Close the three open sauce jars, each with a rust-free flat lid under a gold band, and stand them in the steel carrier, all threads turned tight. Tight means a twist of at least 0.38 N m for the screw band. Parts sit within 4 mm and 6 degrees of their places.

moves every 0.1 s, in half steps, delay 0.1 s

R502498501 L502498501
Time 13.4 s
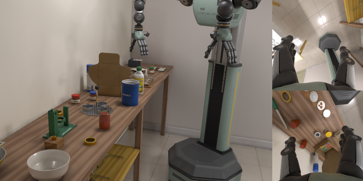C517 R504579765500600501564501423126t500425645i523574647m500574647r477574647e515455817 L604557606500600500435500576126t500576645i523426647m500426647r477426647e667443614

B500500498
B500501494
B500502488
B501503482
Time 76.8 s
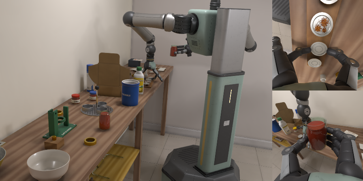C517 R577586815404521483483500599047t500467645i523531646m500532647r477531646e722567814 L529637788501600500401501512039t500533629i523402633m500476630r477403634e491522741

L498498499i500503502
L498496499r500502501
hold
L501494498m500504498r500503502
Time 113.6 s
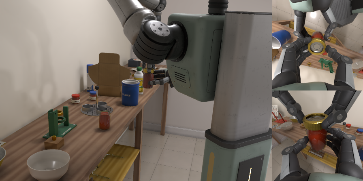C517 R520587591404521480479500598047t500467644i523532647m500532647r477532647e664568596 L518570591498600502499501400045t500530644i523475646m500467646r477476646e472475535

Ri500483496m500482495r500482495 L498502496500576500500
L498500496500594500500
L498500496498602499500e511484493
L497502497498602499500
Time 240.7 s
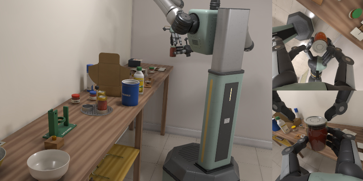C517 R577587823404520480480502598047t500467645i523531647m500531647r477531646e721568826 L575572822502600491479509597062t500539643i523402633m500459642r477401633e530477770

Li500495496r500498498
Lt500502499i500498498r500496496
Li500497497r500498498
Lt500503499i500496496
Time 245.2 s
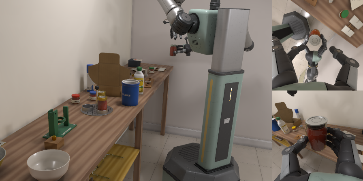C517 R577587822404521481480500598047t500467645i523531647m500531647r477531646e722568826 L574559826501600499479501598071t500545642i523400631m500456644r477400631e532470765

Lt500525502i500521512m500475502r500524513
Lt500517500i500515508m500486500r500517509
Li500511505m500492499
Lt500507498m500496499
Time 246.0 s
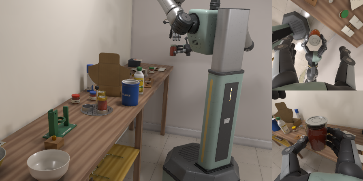C517 R577587822404521481480500598047t500467645i523531647m500531647r477531646e722568826 L574559826501600499479501598126t500574645i523427647m500427647r477428647e532470765

L442496502500494500500t500490500i500510500m500510500r500509500
L422498504500488500500t500490500i500510500m500510500r500510500
L415508503500472500500t500492500i500510500m500510500r500511500
L416522501500454500500t500494500i500510500m500511500r500511500e465520489
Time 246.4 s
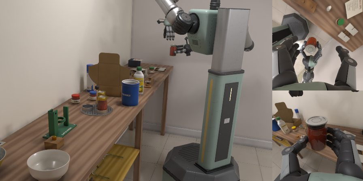C517 R577587822404521481480500598047t500467645i523531647m500531647r477531646e722568826 L560559827501600499472501596105t500563646i523440647m500440647r477440647e527471762

L425538503500436503500t500494500i500511500m500511500r500511500e466530498
L433548502500422503500t500494500i500511500m500511500r500511500e463542504
L438552501500418500500t500493499i500511500m500511500r500511500e463546504
L435554501502416501500t500492499i500504500m500504500r500504500
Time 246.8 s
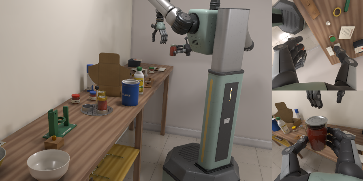C517 R577587822404521481480500598047t500467645i523531647m500531647r477531646e722567826 L544568828501600499428501570085t500556646i523453647m500453647r477453647e518477761

L435554501500414503500t500491499i500504500m500504500r500504500
L438552501500416500500t500490500i500503500e480532502
L438552503502416501500t500499500m500503500e484526500
L438548503502416501500t500489499i500509499m500509499r500509499
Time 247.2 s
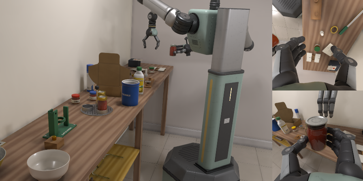C517 R577587822404521481480500598047t500467645i523531647m500531647r477531646e722568826 L528581830501600499400501504070t500547645i523458647m500458647r477458647e510488760

L438552501502416501500t500499500i500501500m500501500r500501500
L436554502502416501500t500497500r500499500
L436552502499416502500
L439552502499418502500m500498500
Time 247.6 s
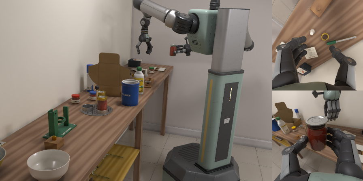C517 R577587822404521481480500598047t500467645i523531647m500531647r477531646e722568826 L515592830500600500414500449065t500544645i523460647m500461647r477460647e506496760

L445556501502426501500e489546507
L450566501502434501500
L466578501502452501500
L480590499502470501500
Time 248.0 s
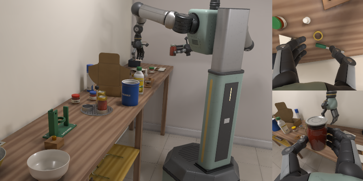C517 R577587822404521481480500598047t500467645i523531647m500531647r477531646e722567826 L504606831500600499452500412066t500543645i523460647m500459647r477459647e503507761

L490596500502486501500
L498588499
L503566497
L503540497
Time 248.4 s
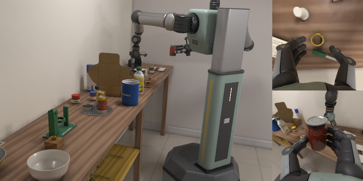C517 R577587822404521481480500598047t500467645i523531647m500531647r477531646e722567826 L502626831500600499461499408066t500543645i523460647m500459647r477459647e504520765

L501518498
L500504497
hold
hold
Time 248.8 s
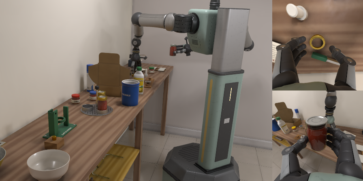C517 R577587822404521481480500598047t500467645i523531647m500531647r477531646e722567826 L502630831500600500461500408066t500543645i523460647m500459647r477459647e504524765

hold
hold
hold
L503496500
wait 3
L503504497
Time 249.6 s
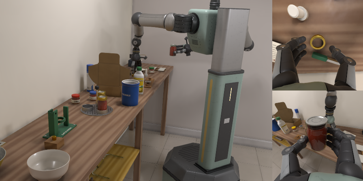C517 R577587822404521481480500598047t500467645i523531647m500531647r477531646e722567826 L502630832500600500461500408066t500543645i523460647m500459647r477459647e504524765

L503508497
L501514498
L503520500
L504522498
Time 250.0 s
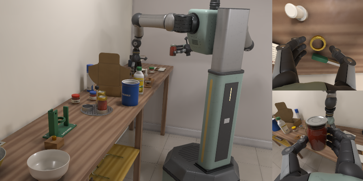C517 R577587822404521481480500598047t500467645i523531647m500531647r477531646e722567826 L502633832500600500461500408066t500543645i523460647m500459647r477459647e505525766

L501518498
L500512497
L500508497
hold
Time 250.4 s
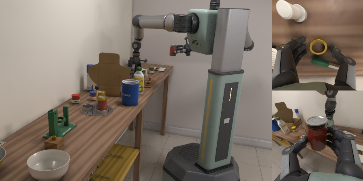C517 R577587822404521481480500598047t500467645i523531647m500531647r477531646e722567826 L502637832500600500461500408066t500543645i523460647m500459647r477459647e505528767

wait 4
Lt500497500i500503500m500503500r500503500
Lt500493500i500507500m500507500r500507500
Lt500490500i500510500m500510500r500510500
Lt500488500i500511500m500511500r500511500
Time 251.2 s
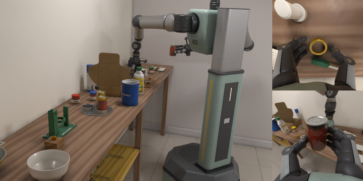C517 R577587822404521481480500598047t500467645i523531647m500531647r477531646e722567826 L502637832500600500461500408058t500540645i523464647m500463647r477463647e506528767

Lt500488500i500512500m500512500r500512500
Lt500499500i500501500m500501500r500500499
Lt500489497i500503499m500508498r500503499
Lt500477492i500508497m500515496r500508497
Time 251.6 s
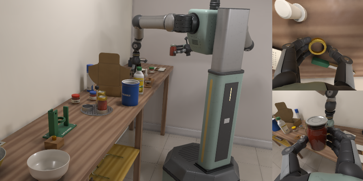C517 R577587822404521481480500598047t500467645i523531647m500531647r477531646e722567826 L502637832500600500461500408049t500534646i523473647m500467648r477472646e506528767

Lt500469488i500514495m500520494r500514496
Lm500522494
L500494497t500470489i500514496m500526493r500515496
L500486497
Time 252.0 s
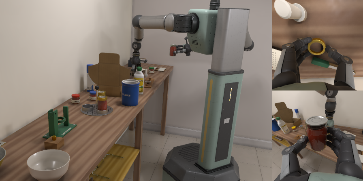C517 R577587822404521481480500598047t500467645i523531647m500531647r477531646e722567826 L502637832500600500461500408046t500530644i523476645m500466647r477474645e506528767

L503466497
L503442497500498500500
L511418496500496500500
L528402494500494500500e493442486
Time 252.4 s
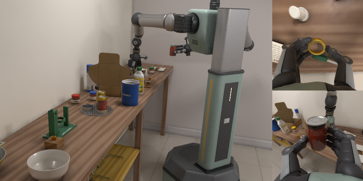C517 R577587822404521481480500598047t500467645i523531647m500531647r477531646e722567826 L503628832500600500461500408046t500530644i523476645m500466647r477475645e504524765

L546398491500492500500e498442490
L564398491500488500500e500444490
L576404490500484500500e511436499
L580408488498484499500e523422503
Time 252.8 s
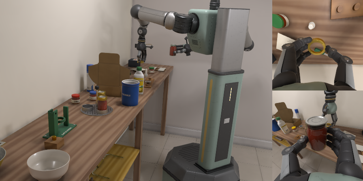C517 R577587822404521481480500598047t500467645i523531647m500531647r477531646e722567826 L514606830500600501469501405046t500530644i523476645m500466647r477475645e502511761

L580406488498484499500e529420503
L581408486498484499500e533422501
L581406486498484499500e540422502
L580406488500484500500e543426501
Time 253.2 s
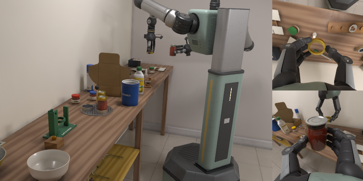C517 R577587822404521481480500598047t500467645i523531647m500531647r477531646e722568826 L534583828500600500482500402046t500530644i523476645m500466647r477475645e510489761

L580408488500484500500e548426498
L580408488498484499500e549432496
L580416488498484499500e552436496
L580426488500486500500e551446498
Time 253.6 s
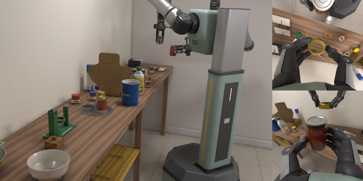C517 R577587822404521481480500598047t500467645i523531647m500531647r477531646e722568826 L550565826500600500493500400046t500530644i523476645m500466647r477475645e517477759

L575452487500490500500e539470506
L573486487500492497500e527494517
L566516489
L557536490500498500500
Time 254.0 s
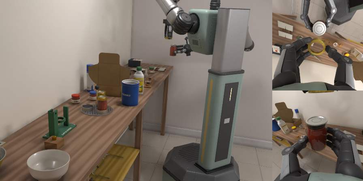C517 R577587822404521481480500598047t500467645i523531647m500531647r477531646e722568826 L568559823500600500500500400046t500530644i523476645m500466647r477475645e527470762

L546538491
L532528493
L518514494
hold
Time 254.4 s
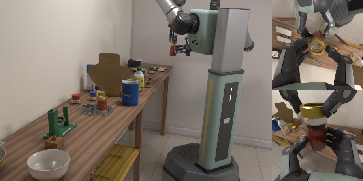C517 R577587823404521481480500598047t500467645i523531647m500531647r477531646e722568826 L576565822499600500501500400046t500530644i523476645m500466647r477475645e529473766

hold
hold
L500498497
hold
L500500497501500498500
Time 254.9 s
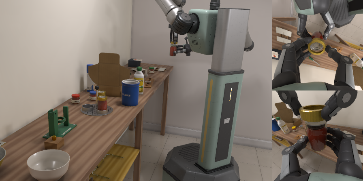C517 R577587822404521481480500598047t500467645i523531647m500531647r477531646e722568826 L576565822500600500501500400046t500530644i523476645m500466647r477475645e529473767

L497502497
L494504498503500500500
L494504498504500498500
L497504497t500471490i500512497m500527492
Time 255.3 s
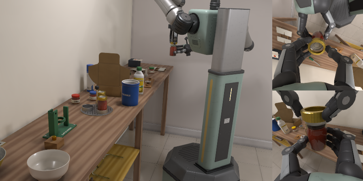C517 R577587822404521481480500598047t500467645i523531647m500531647r477531646e722568826 L575566822500600501501501400046t500530644i523476645m500466647r477475645e528474766

L498502496503500500500
hold
L500498497
hold
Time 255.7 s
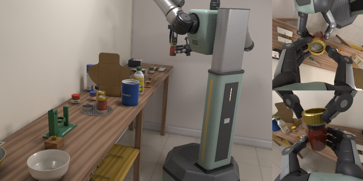C517 R577587822404521481480500598047t500467645i523531647m500531647r477531646e722568826 L575567822501600503501503400046t500530644i523476646m500467647r477475645e527474766

hold
hold
hold
hold
L498500496
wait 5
L500500497
L500500497498500499500
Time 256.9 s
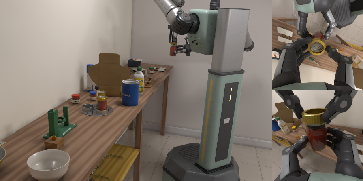C517 R577587822404521481480500598047t500467645i523531647m500531647r477531646e722568826 L575567822501600503501503400046t500530644i523476646m500467647r477475645e527475766

L500500497
L500502497
L499502494
L499502494
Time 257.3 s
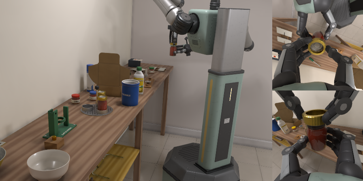C517 R577587822404521481480500598047t500467645i523531647m500531647r477531646e722568826 L575568822501600502501502400046t500530644i523476646m500467647r477475645e527475766

L499502494
L499504494
L498506496
L500508497
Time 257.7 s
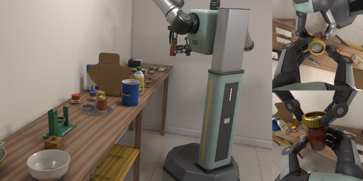C517 R577587822404521481480500598047t500467645i523531647m500531647r477531646e722568826 L575569822501600502501502400046t500530644i523476646m500467647r477475645e526476766

L500506497
hold
L500500497
hold
Rt500532488i500484496
hold
L498500496500504500500
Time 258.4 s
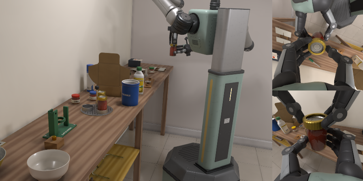C517 R577587822404521481480500598047t500467645i523531647m500531647r477531646e722568826 L575570822501600502501502400046t500530644i523476646m500467647r477476645e526476767

L498500496500526500500e506492499
L498502496500552500500
L498502496501576498500
L498502496501592498500e509486492
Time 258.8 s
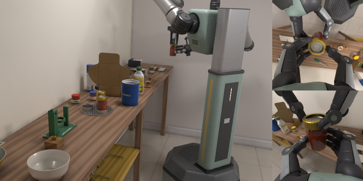C517 R577587822404521481480500598047t500467645i523531647m500531647r477531646e722568826 L575570822502600501466502406046t500530644i523476646m500467647r477476645e527474766

L497500497503600500500
L497500497503600500500
L497502497501602498500e515482497
L497502497501602498500
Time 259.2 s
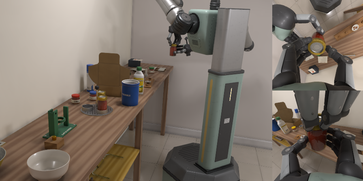C517 R577587822404521481480500598047t500467645i523531647m500531647r477531646e722568826 L575570822503600501415503447046t500530644i523476646m500467647r477476645e529471764

L498502499501600498500
L498502499501600498500e524484499
L498500499501602498500
L498500499503600500500
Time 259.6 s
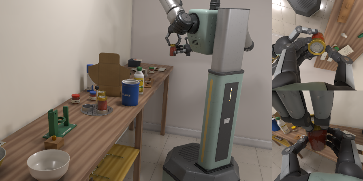C517 R577587822404521481480500598047t500467645i523531647m500531647r477531646e721568826 L574570823504600499405505530046t500530644i523476646m500467647r477476645e534466763

L498502499503600500500e531482500
L500502497501600498500
L501500498501602498500
L501500498501602498500e538482500
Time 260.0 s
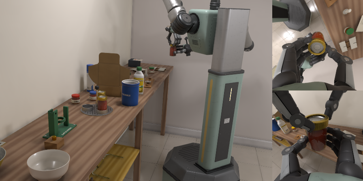C517 R577587822404521481480500598047t500467645i523531647m500531647r477531646e721568826 L574570823504600497443504582046t500530644i523476646m500467647r477476645e539463762

L501502498501600498500e529488503
L501500498503600500500e519496505
L500502497503600500500e511500506
L501502496501600498500e511500506
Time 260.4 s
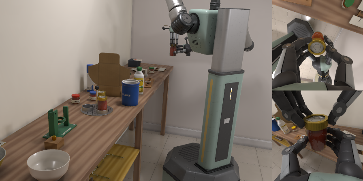C517 R577587823404521481480500598047t500467645i523531647m500531647r477531646e721568826 L575570823501600497516503599046t500530644i523476646m500467647r477476645e545460762

L501500496501600498500e505504507
L501500496501602498500
L501500496501602498500e505502504
L501500496503600500500
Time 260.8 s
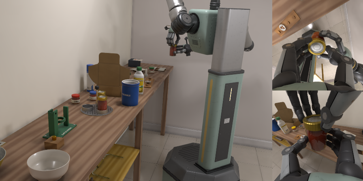C517 R577587822404521481480500598047t500467645i523531647m500531647r477531646e721568826 L575571823500600497580502560046t500530644i523476646m500467647r477476645e547459762

L499502494503600500500e502500501
L499500494501600498500e497502503
L499502494501600498500e493504502
L499502494501598498500
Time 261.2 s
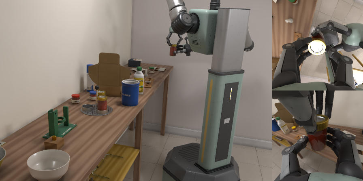C517 R577587822404521481480500598047t500467645i523531647m500531647r477531646e721568826 L576571823499600499599501488046t500530644i523476646m500467647r477476645e547458761

L499500494501584498500
L499500494501564498500
L499500494500536500500
L500500497500512500500
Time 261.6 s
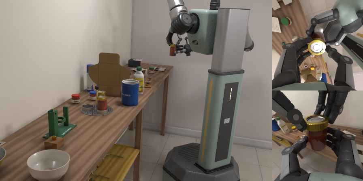C517 R577587822404521481480500598047t500467645i523531647m500531647r477531646e721568826 L576571822500600500578501437046t500530644i523476646m500467647r477476645e548457760

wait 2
Lt500477494i500509498m500520495r500509498
Lt500492499i500503500m500507499r500503500
Lt500501500i500499500m500499500r500499500
hold
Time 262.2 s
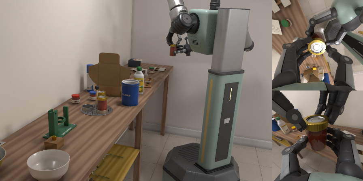C517 R577587822404521481480500598047t500467645i523531647m500531647r477531646e722568826 L576571822500600500576501435049t500533645i523475646m500465647r477475646e549456760

Li500499500m500499500r500499500
Lt500500499i500499500r500499500
Lt500502500i500497500m500497500r500497500
Lt500507500i500489500m500493500r500489500
Lt500509501i500485501r500485501
Lt500506501i500490501m500497500r500489501
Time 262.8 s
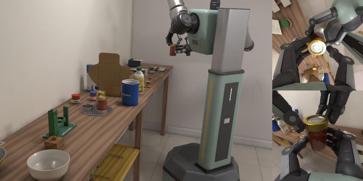C517 R577587822404521481480500598047t500467645i523531647m500531647r477531646e721568826 L576571822500600500576500435058t500536644i523469646m500461647r477469646e549457760

Lt500502500r500495500
Lm500502500r500499500
L498498496500496500500m500503500r500501500
L497500497500474500500
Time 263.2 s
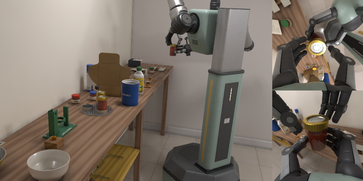C517 R577587822404521481480500598047t500467645i523531647m500531647r477531646e722568826 L576571822500600500576500435062t500540645i523462647m500460647r477461646e549457760

L498500499500450500500e476520514
L498500499499428502500e465528518
L497500497499410502500
L497498497499402502500
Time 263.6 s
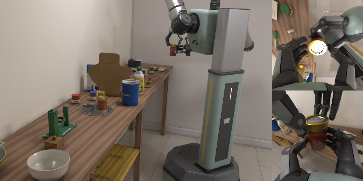C517 R577587822404521481480500598047t500467645i523531647m500531647r477531646e722568826 L575571823499600499597500474060t500540645i523462647m500461647r477462646e544460762

L500498497499402502500
L500498497499402502500
L500498497499404502500
L500498497499402502500
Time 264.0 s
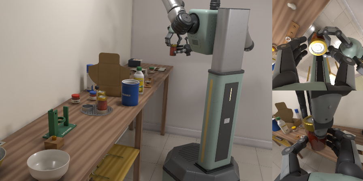C517 R577587822404521481480500598047t500467645i523531647m500531647r477531646e722568826 L575571823500600497588501547060t500540645i523462647m500461647r477462646e538465764

L500500497499402502500e481522510
L500500497499402502500
L500498497499402502500
L500498497499402502500
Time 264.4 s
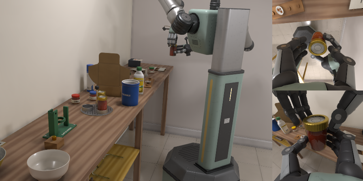C517 R577587822404521481480500598047t500467645i523531647m500531647r477531646e722568826 L575571823501600496533503594060t500540645i523462647m500461647r477462646e534470767

L498498496499402502500e482522506
L498500496499402502500
L500500497500404500500t500498500i500502500m500502500r500502500
L497498500500418500500t500495500i500505500m500505500r500505500
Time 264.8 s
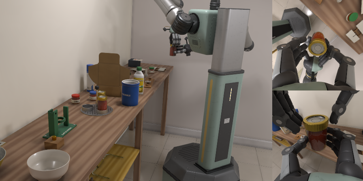C517 R577587822404521481480500598047t500467645i523531647m500531647r477531646e722568826 L575571823503600497461504592060t500540645i523462647m500462647r477462646e529475768

L496498499499438502500t500491500i500509500m500508500r500508500
L498498499500466500500t500489500i500511500m500511500r500510500e499504502
L500498497500488500500t500488500i500512500m500500499r500512500
L500498497t500501500i500512499m500499499r500512500
